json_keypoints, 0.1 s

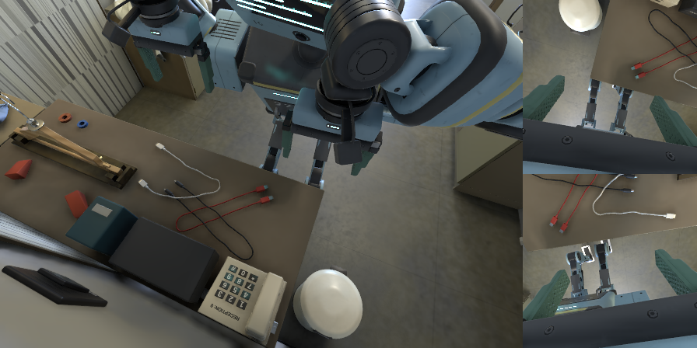R 370 -227 349, 0 0 -100, 0 -100 0, 110. L 457 81 323, 0 0 -100, 0 -100 0, 110. Base. Camera 712 63 669, -48 -18 -86, -32 95 -1
{"right": {"points": [370.3, -227.0, 469.0, 370.1, -161.9, 349.1, 370.1, -291.9, 349.0]}, "left": {"points": [457.1, 81.0, 443.4, 456.8, 16.0, 323.4, 456.7, 146.0, 323.4]}, "base": [0.0, 0.0, 0.000]}

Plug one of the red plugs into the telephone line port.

{"right": {"points": [367.7, -226.3, 469.9, 367.8, -161.3, 349.9, 367.8, -291.3, 349.9]}, "left": {"points": [454.6, 81.6, 444.3, 454.6, 16.5, 324.3, 454.5, 146.5, 324.3]}, "base": [29.6, -2.6, 0.018]}
